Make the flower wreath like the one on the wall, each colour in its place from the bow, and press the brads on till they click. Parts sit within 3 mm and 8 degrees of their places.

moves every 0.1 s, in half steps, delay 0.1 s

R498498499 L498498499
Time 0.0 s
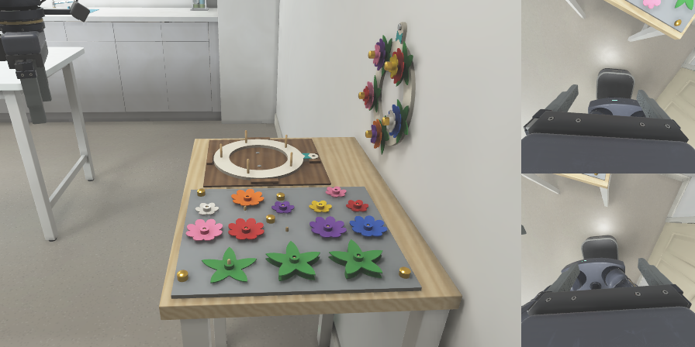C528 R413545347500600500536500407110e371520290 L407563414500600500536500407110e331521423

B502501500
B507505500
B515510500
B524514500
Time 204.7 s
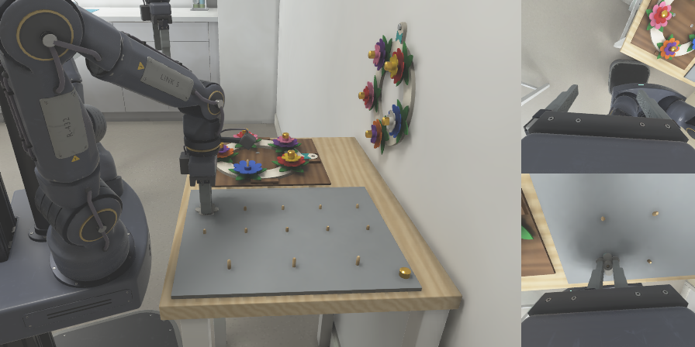C528 R473620426500600500505500400016e433521372 L434563532500600500536500407110e360524517

hold
R501496498
R501486498
R498472499
R499464502
R507462514
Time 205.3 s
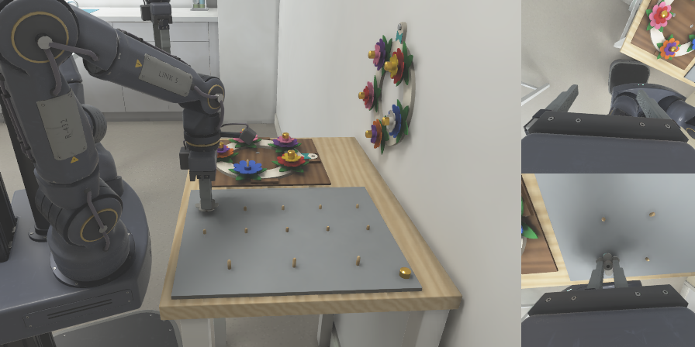C528 R473616426500600500505500400017e432521371 L434563531500600500536500407110e360524517

R517466531
R526470555
R536474573
R538480582
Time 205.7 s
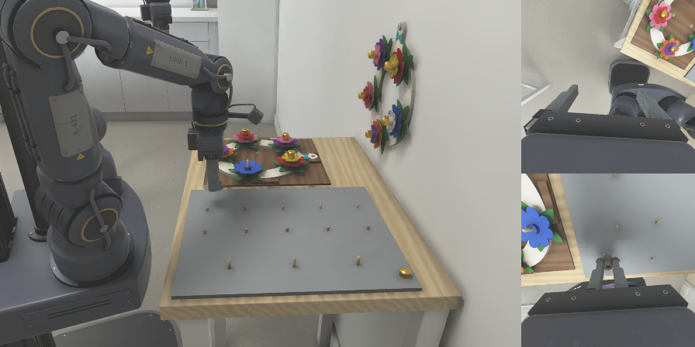C528 R477609434500600500505500400017e435520374 L434563531500600500536500407110e360524517

R542486584
R540492583
R540494583
R535498574
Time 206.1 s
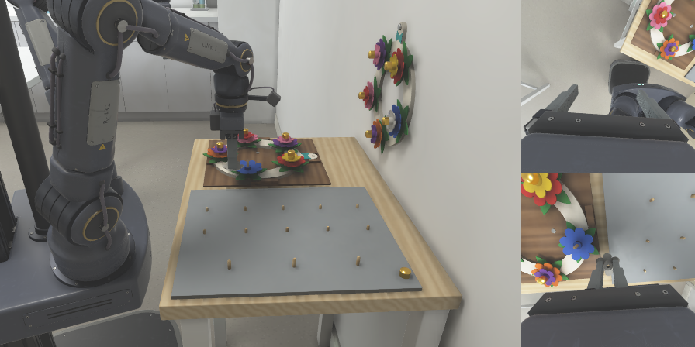C528 R486607452500600499505499400017e446520389 L434563532500600500536500407110e360524517

R531502564
R522504545
R516502529
R507500514
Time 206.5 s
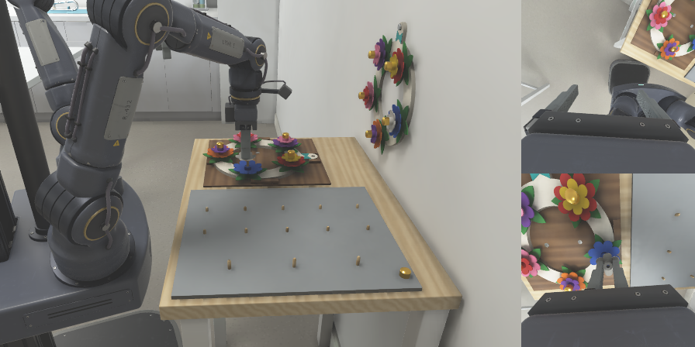C528 R492607464500600499505499400017e453522401 L434563532500600500536500407110e360524517

hold
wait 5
R499498497
hold
hold
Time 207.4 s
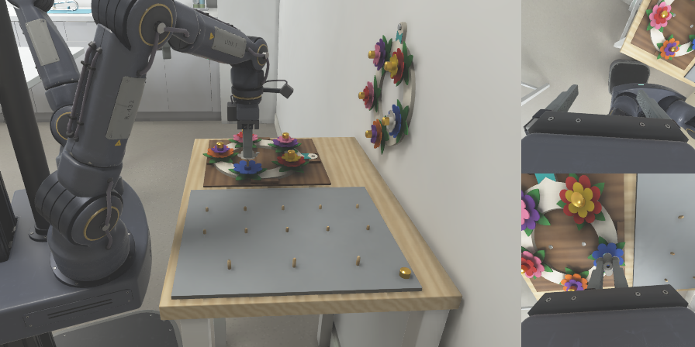C528 R493607466500600500505500400017e454522403 L434563532500600500536500407110e360524517

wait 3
R497502497
R497508497
R498514499
R498516499
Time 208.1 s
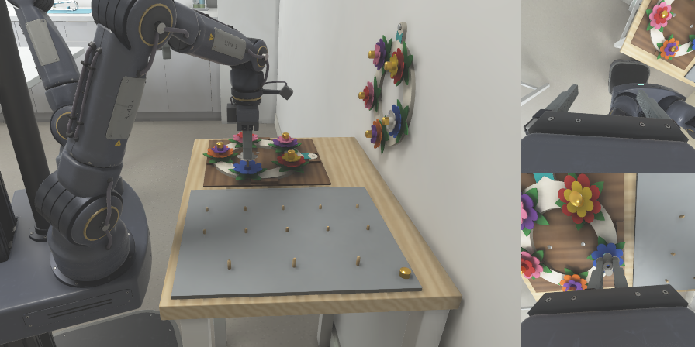C528 R493609465500600500505500400017e454522403 L434563532500600500536500407110e360524517

R499520497
R499520497
R499514497
R498508499500500500510
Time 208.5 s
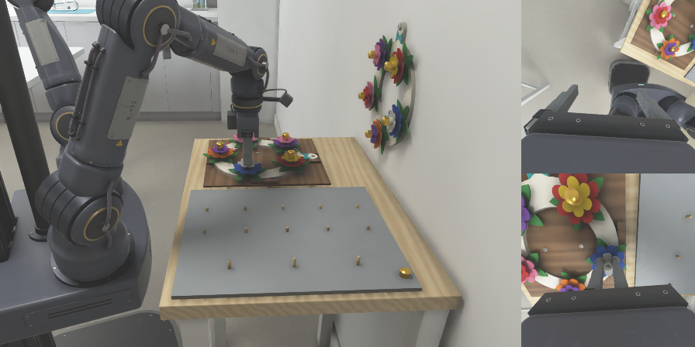C528 R493613465500600500505500400017e455523404 L434563532500600500536500407110e360524517

R498502499500500500506
R498500499
hold
hold
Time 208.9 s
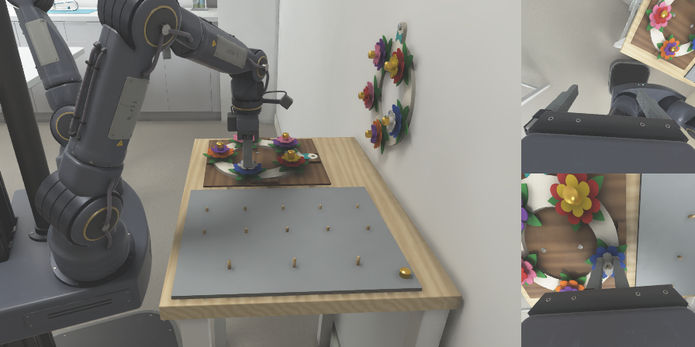C528 R493613466500600500505500400022e456523404 L434563532500600500536500407110e359524517

hold
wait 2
R499484497
R501468494500500500503
R513470480
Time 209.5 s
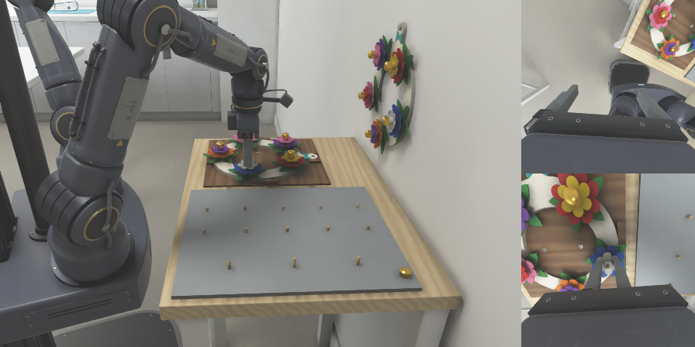C528 R493611465500600500505500400023e455523404 L434563532500600500536500407110e360524517

R529482460
R547490438
R558492423
R563494416
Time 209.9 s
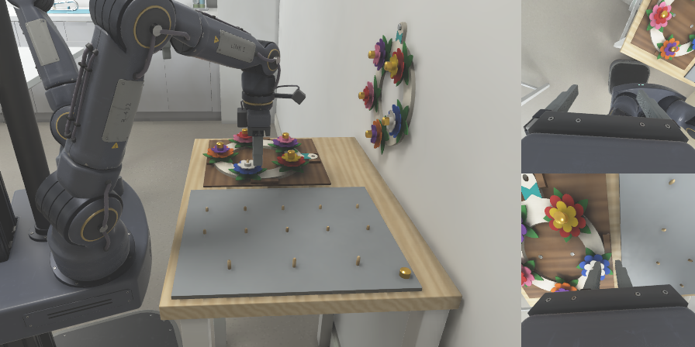C528 R500608456500600500505500400026e455522399 L434563532500600500536500407110e360524517

R564496415
R564498415
R564500415
R563500416
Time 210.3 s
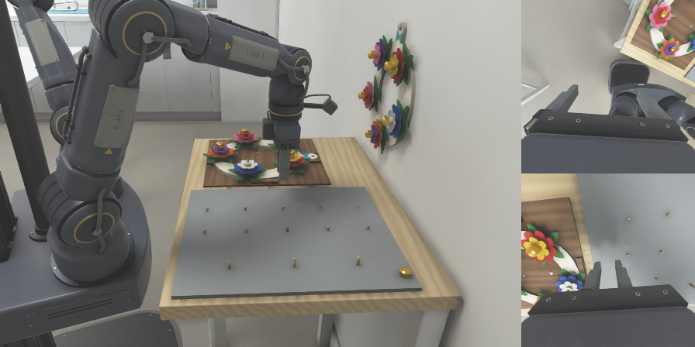C528 R514607438500600500505500400026e456523393 L434563532500600500536500407110e360524517

R564502415
R563502416
R564502415
R564504415
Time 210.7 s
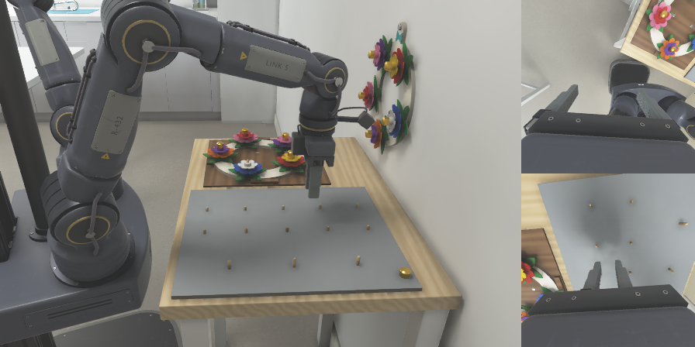C528 R527608421499600500505500400026e459525389 L434563531500600500536500407110e359524517

R564504415
R562504418
R564506415
R562508418
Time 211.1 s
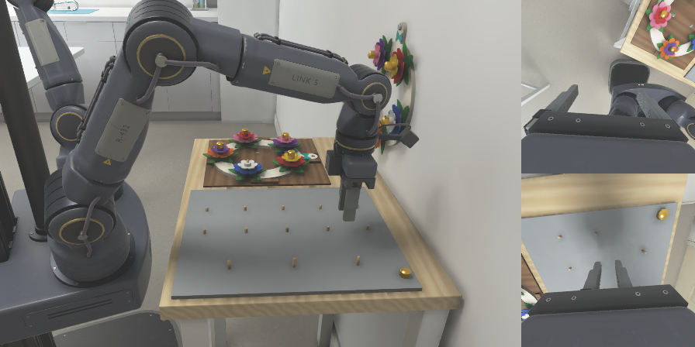C528 R541609403499600500505500400026e466529387 L434563531500600500536500407110e359524517

R562508418501500498500
R562508418
R558508423
R546508440
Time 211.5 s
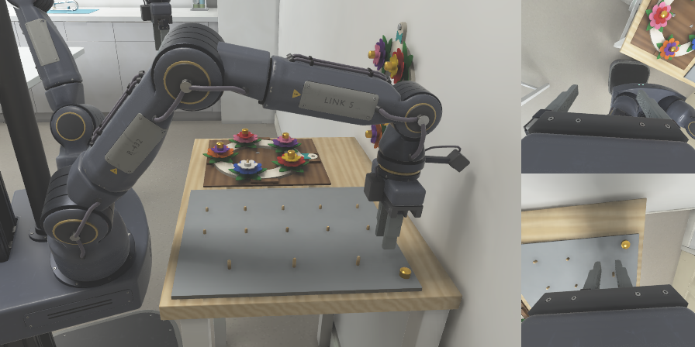C528 R554611385500600500505500400026e476537384 L434563531500600500536500407110e359524517

R533508455
R517512477
R505514493
R499508502
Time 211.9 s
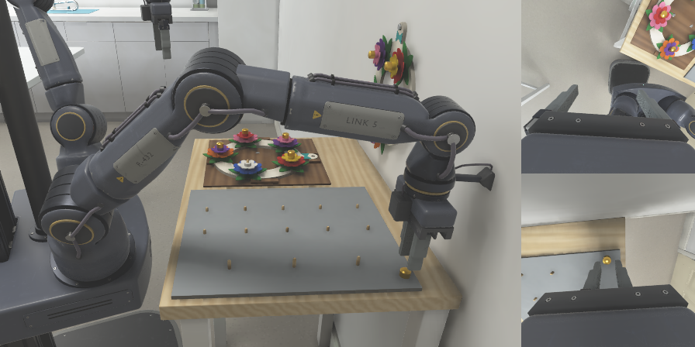C528 R561614377500600500505500400026e483544382 L434563531500600500536500407110e359524517

hold
R498498499
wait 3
R497498501
R497498503
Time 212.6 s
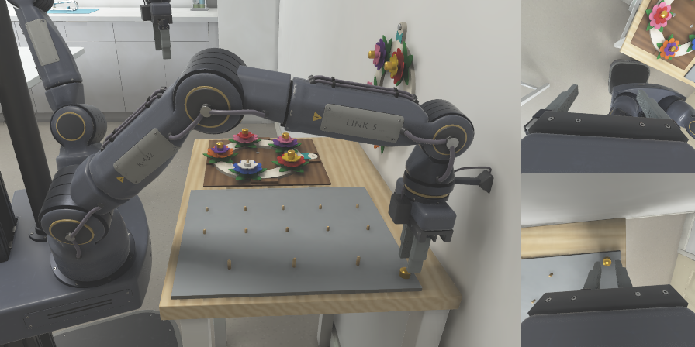C528 R561615377500600500505500400026e483545382 L434563531500600500536500407110e359524517

hold
hold
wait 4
R497512501
R496524500
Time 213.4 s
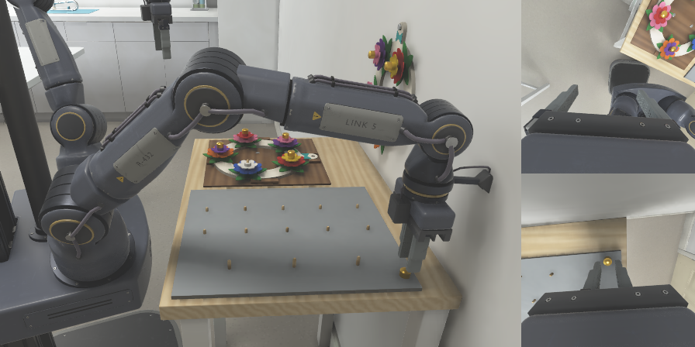C528 R561615378500600500505500400026e483544382 L434563531500600500536500407110e359524517

R496528500
R498522499
R498512499
hold
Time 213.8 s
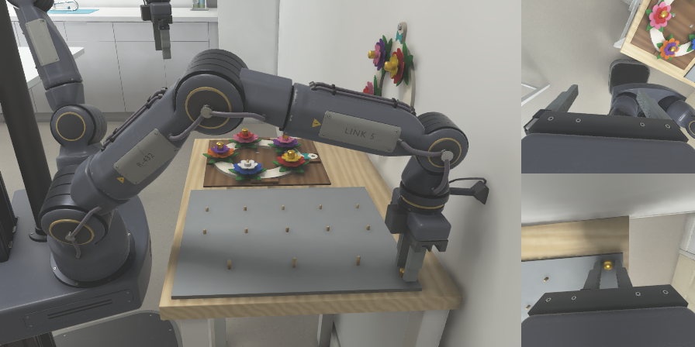C528 R560620378500600500505500400026e484545382 L434563531500600500536500407110e359524517

hold
R497498501500500500474
hold
hold
hold
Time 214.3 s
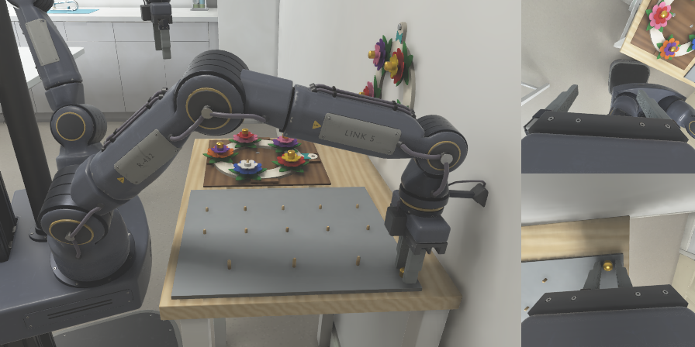C528 R560620378500600500505500400023e484545382 L434563531500600500536500407110e359524517

hold
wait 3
R498488499
R497480501
R487474514
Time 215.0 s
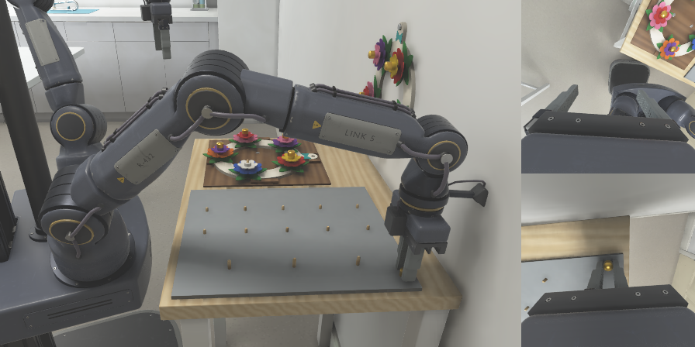C528 R560620378500600500505500400017e484545382 L434563531500600500536500407110e359524517

R474476530
R458472551
R446474568
R436476581
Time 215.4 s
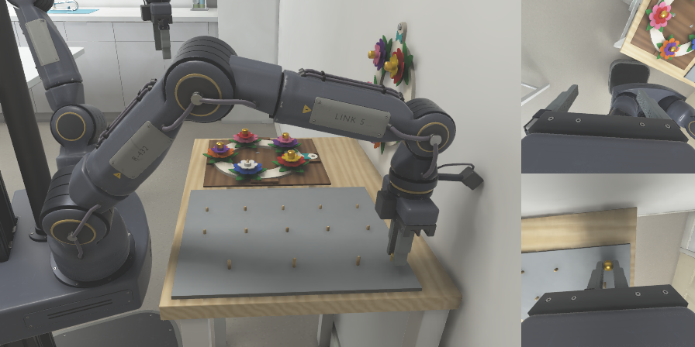C528 R556615384500600500505500400017e479540384 L434563531500600500536500407110e359524517

R431478586
R429482587
R428484588
R428488588
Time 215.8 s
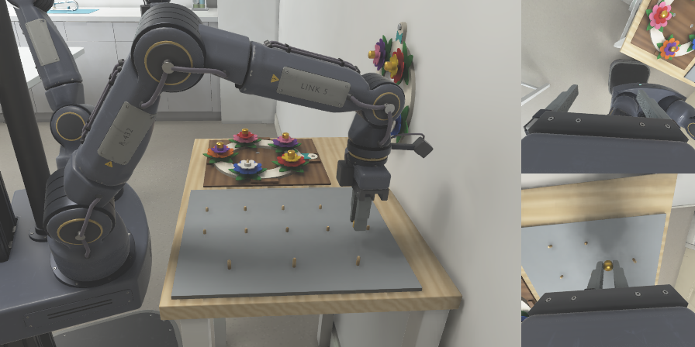C528 R542611402500600500505500400017e468530387 L434563531500600500536500407110e359524517

R428490588
R431490587
R430492589
R428492588
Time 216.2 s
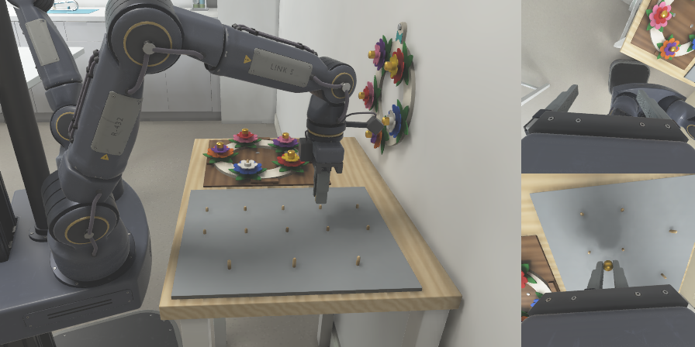C528 R527609421500600500505500400017e460525389 L434563531500600500536500407110e360524517

R428494588
R428494588
R428496588
R428498588
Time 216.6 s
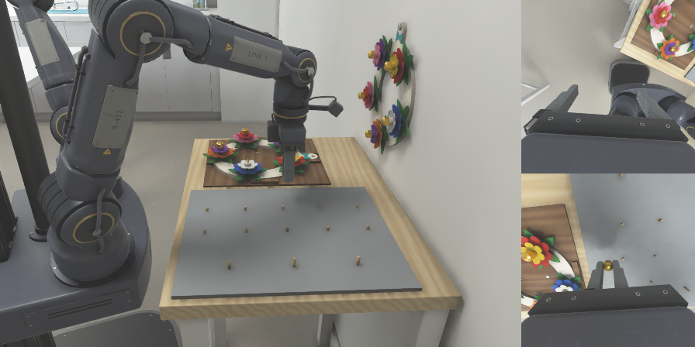C528 R513607440500600500505500400017e455523393 L434563531500600500536500407110e360524517

R431500587
R437500577
R444500567
R458500549
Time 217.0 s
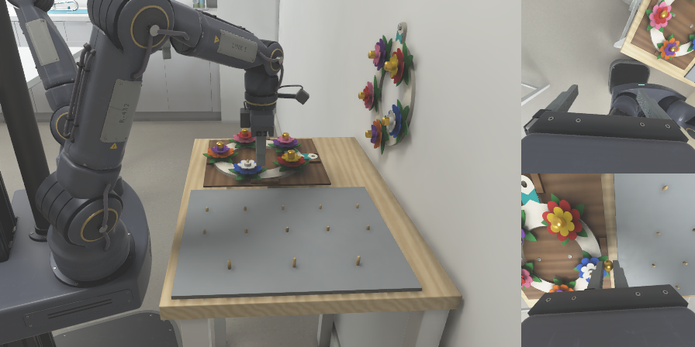C528 R499607458500600500505500400017e454522399 L434563532500600500536500407110e360524517

R474500530
R487500514
R494500504
hold
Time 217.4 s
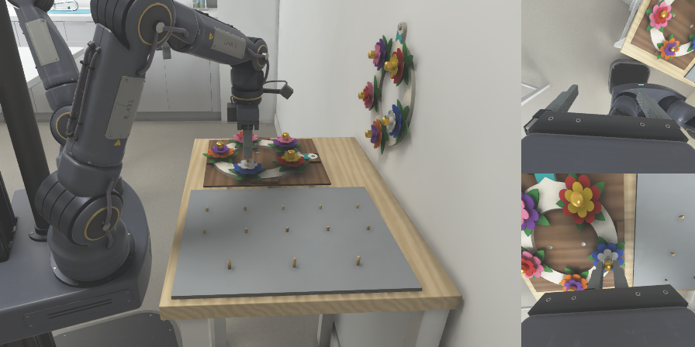C528 R493608466500600500505500400017e454522403 L434563532500600500536500407110e360524517

hold
hold
R499498497
R500498496
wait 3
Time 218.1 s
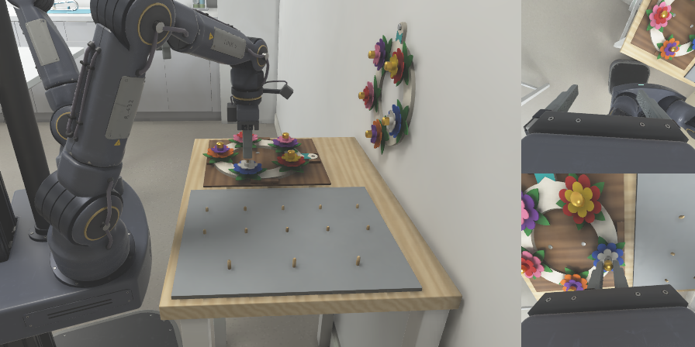C528 R493608465500600500505500400017e454522403 L434563532500600500536500407110e360524517

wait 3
R498502499
R498508499
R499510497
R499512497
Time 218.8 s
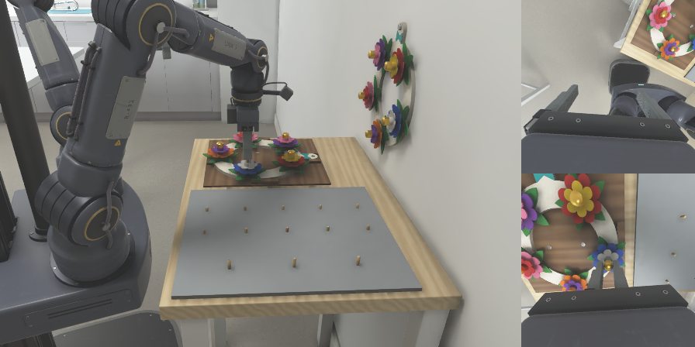C528 R493609466500600500505500400017e454522403 L434563532500600500536500407110e360524517

R498516499
R498520499
R499518497
R499518497
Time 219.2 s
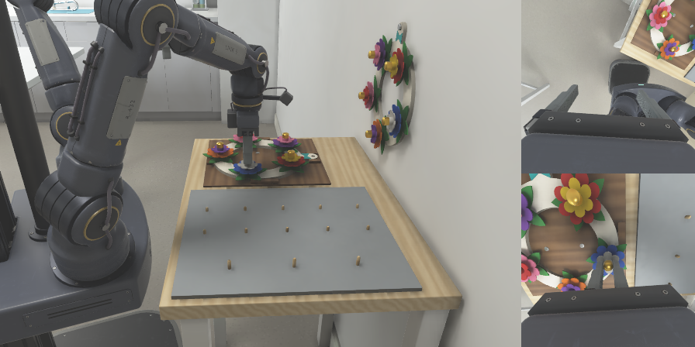C528 R493611466500600500505500400017e455523404 L434563532500600500536500407110e360524517

R499520497
R497518497
R497510497
R497500497
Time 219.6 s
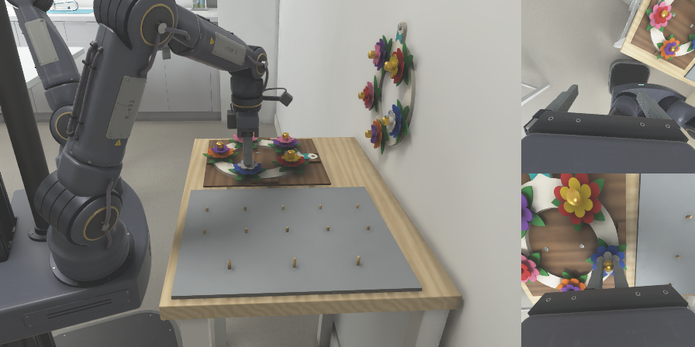C528 R493612466501600501505501400017e455523404 L434563532500600500536500407110e360524517

R497494497
R499490497
R498490499
hold
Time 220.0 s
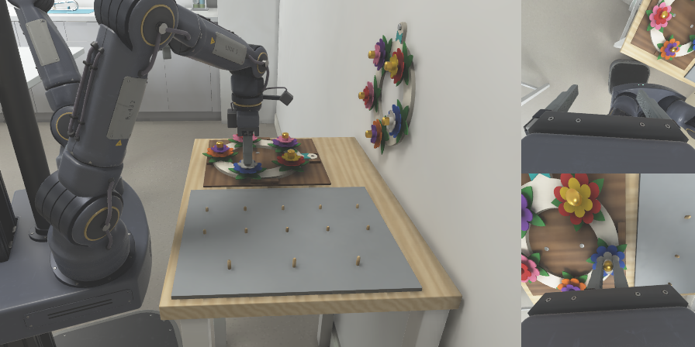C528 R493611466500600500505500400017e455523404 L434563532500600500536500407110e360524517

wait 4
R497500497
R497502497500500500510
R499502497500500500509
R499502497
hold
